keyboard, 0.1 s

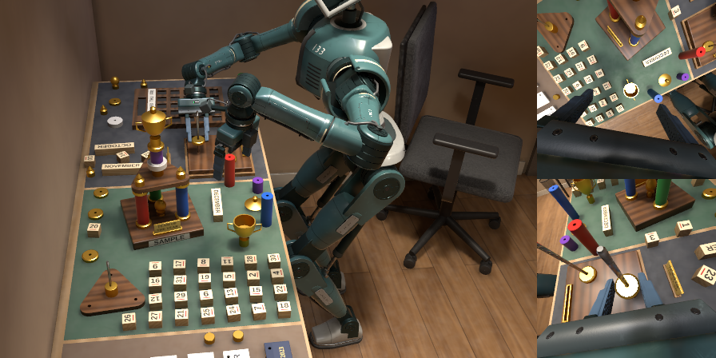R -170 1124 1686, 10 71 -70, -99 0 -14, 40. L -49 926 1288, -12 99 7, 54 0 84, 110. Base. Camera 1202, 2 60 80, 100 -4 0

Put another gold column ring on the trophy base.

R> f9 x10
